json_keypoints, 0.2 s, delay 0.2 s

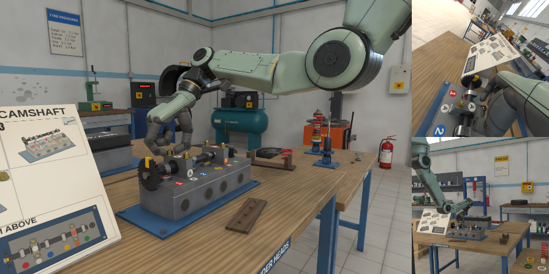R 596 227 983, 1 0 -100, 0 100 0, 8, tips 23 37 128, 24 76 131, 8 53 89, -13 49 79. Camera 11 483 1138, 84 -52 -17, -53 -85 -1
{"arm": {"points": [594.8, 226.6, 1102.8, 595.7, 213.2, 982.7, 595.7, 241.0, 982.8], "thumb": [22.5, 37.1, 128.3], "index": [23.9, 75.6, 130.6], "middle": [8.2, 52.6, 89.3], "ring": [-13.5, 48.9, 79.4]}}

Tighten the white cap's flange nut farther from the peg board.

{"arm": {"points": [605.6, 225.3, 1101.7, 606.2, 212.2, 981.7, 606.2, 239.4, 981.8], "thumb": [22.9, 37.5, 129.0], "index": [23.9, 75.4, 130.5], "middle": [8.2, 52.6, 89.1], "ring": [-13.5, 48.8, 79.3]}}
